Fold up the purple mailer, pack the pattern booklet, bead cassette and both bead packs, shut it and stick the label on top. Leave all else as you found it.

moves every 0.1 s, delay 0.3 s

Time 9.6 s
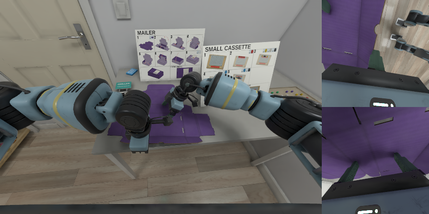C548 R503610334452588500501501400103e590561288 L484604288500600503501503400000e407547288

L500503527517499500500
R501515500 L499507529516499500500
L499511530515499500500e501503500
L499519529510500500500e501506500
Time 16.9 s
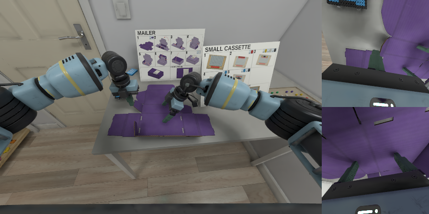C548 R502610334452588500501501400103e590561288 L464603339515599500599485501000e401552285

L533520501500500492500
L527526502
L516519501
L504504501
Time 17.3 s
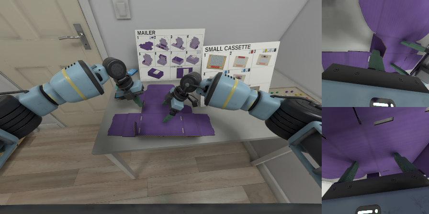C548 R503610334452588500501501400103e591561288 L477607339534594501594466501000e404559285

L497481501e496488501
R502512500503500498460 L495463498e492479501
R506494500503500498460 L497461486501500503500
R512474501503500499460 L500471474503500506540
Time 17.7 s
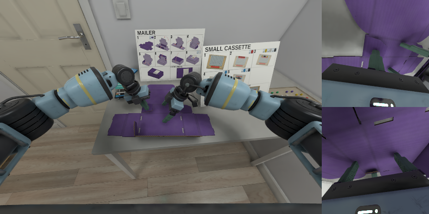C548 R503610334452588500501501400103e591561288 L481608339534594501594466501000e406559286

R513456501503500500460 L504484467504500509540
R517453497502498499460 L507496465504500512540
R524463488505488495460 L510507473503499514537
R532474479508476491461 L511515483502499515500
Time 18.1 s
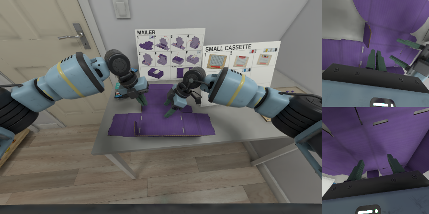C548 R506602333453588501502502400061e593558287 L480595331528596504596472501012e403552285

R536484473509470489500 L509520490502499513500
R537488470509467488500 L507523492502499511500e520500507
R537491468509466487500 L504526495
R535493466509465487500e522486486 L502527499
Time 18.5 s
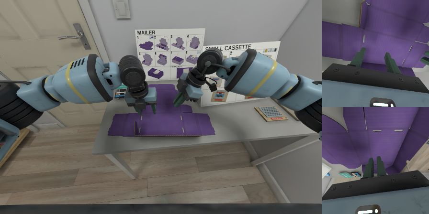C548 R520587325463593499532512406000e603548283 L485600321505599509600495501056e410550288

R528499462507462488500e519489487 L500524500500500500500
R519506458506460489500 L500518500
R510512455504459489500 L500515500
R503517455503459490500 L500515500
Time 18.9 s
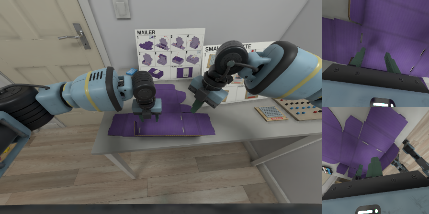C548 R534584310482598499577513438000e613542277 L486611319500599510600500502056e413553289

R500526464502467492500 L500514500
R500532477501477494500
R500522489500488497500
R500508497
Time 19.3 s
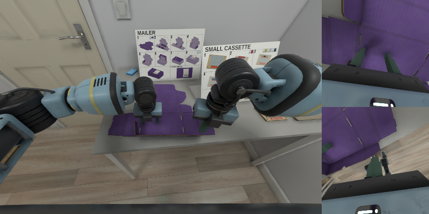C548 R537592292497600500600503491000e614545277 L486614320499599511600501502057e414555290

hold
hold
hold
hold
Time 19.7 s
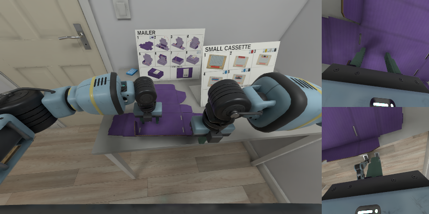C548 R537598289500600500600500501000e613547278 L486614320499599511600501502057e414555289

R501501503
R501501504
hold
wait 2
R503519507e502506498
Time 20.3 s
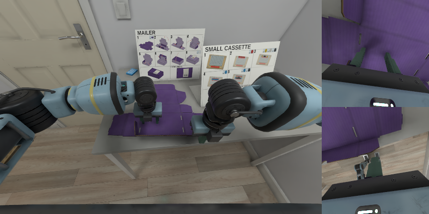C548 R537598289500600500600500501000e613547277 L486614320499599511600501502057e414555289

R506534514500499500500e502512497
R506528523
R504513531500499501500
R496505533500500506500
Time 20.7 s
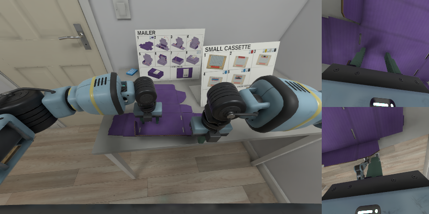C548 R539605292500600500600500502000e614550277 L486614320499599511600501502057e414555289

R488502531500500512500
R483501526500500515500
R480501522500501516500
R477501519500501516500
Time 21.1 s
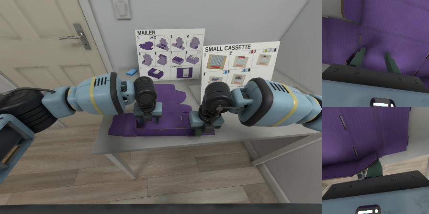C548 R537608305491600500600509502000e613553277 L486614320499599511600501502057e414555289

R476501514500500516500
R476501504500500516500
R475501494500500516500
R477501483500500512500
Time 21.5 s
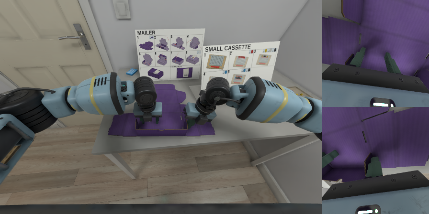C548 R528608312470596499595530502000e613556277 L486614320499599511600501502057e414555289

R480501478500500508500
R488501485
R497498497
R502483513499500499500e497487506
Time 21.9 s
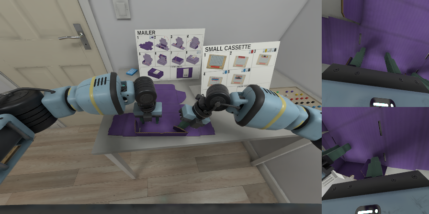C548 R517608306451587499587549502000e614563274 L486614320499599511600501502057e414555289

R506466525499500497500
R511458525500500491500
R518462522500500484500
R527478527500500482500
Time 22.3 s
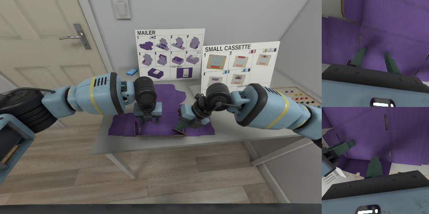C548 R518600310452588499588548502000e613558276 L486614320499599511600501502057e414555289

R536495535500500483500
R539507538500500484500
R537512538500500484500
R532522536500500485500
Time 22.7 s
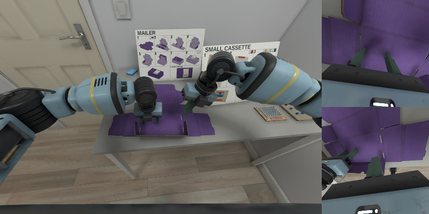C548 R529590322474597500597526502000e608548281 L486614320499599511600501502057e414555290

R527530534501500487500
R519537524501500491500
R511539514500500495500e492512503
R504533507e496510501
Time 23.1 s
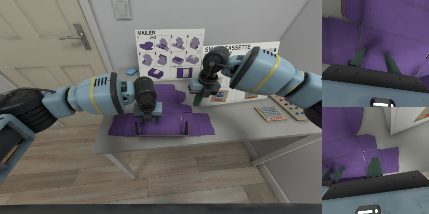C548 R543598337496600500600504502000e602547285 L486614320499599511600501502057e414555289

R501524503
R500513501
hold
hold
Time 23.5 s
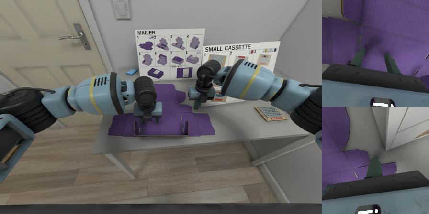C548 R546611341500600499600500502000e599551286 L486613320499599511600501502057e414555289

R498503501
R495502501
R492502501
R492502501
R495502501
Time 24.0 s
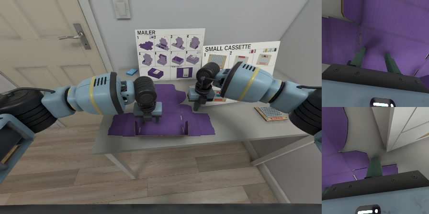C548 R545612341500600500600500501000e598552286 L486613320499599511600501502057e413555290

hold
R497499501
R497494501
R495488501
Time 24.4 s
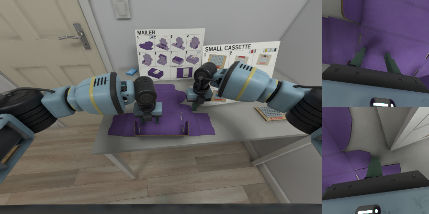C548 R543612341500600500600500501000e597552287 L486613320499599511600501502057e413555289

R492484501
R487481502
R483481502500500502500
R481486501500500508500
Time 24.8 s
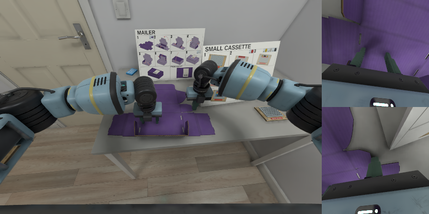C548 R543608341501600500600499501000e597549287 L486613320499599511600501502057e413555289

R481493501500499513500
R480501501500499517500
R478503501500500518500
R473505501500501516500
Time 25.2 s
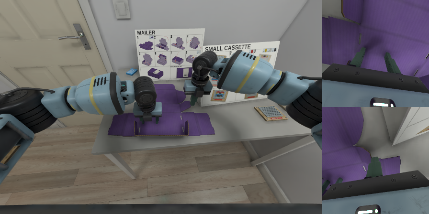C548 R538600341494600500600506501000e596548288 L486614320499599511600501502057e413555290

R468510501500500514500
R468521501
R474527501500500503500
R484519500
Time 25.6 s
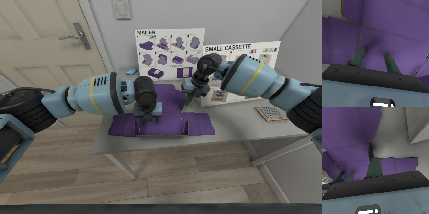C548 R527601340471596500596529501000e597554287 L486613320499599511600501502057e413555289

R495504501
R502483502
R505467502499500499530
R508466505498500497500
